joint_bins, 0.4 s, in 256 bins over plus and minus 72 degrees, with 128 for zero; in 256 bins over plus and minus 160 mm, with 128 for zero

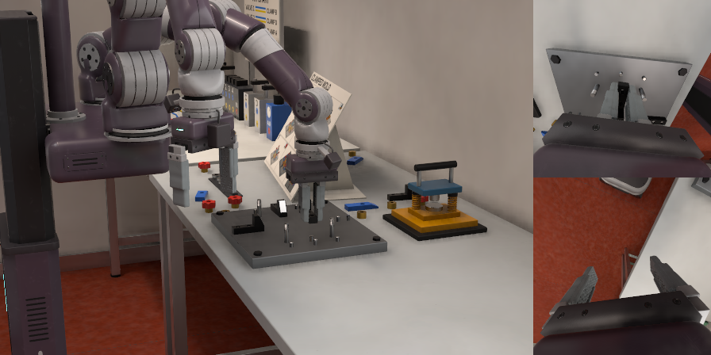R joints 80 10 13 127 0 30 -19, 113 -477 229, 0 -1 -100, 87 49 0, 94. L joints -50 63 12 58 0 48 135, 397 -217 83, -1 1 -100, -100 9 1, 18. Torso joints 807. Base. Camera -204 -1737 592, 31 92 -26, 95 -32 -1

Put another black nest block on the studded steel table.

128 128 128 128 128 128 128 255 127 136 126 121 129 129 134 0 128 128 128 128
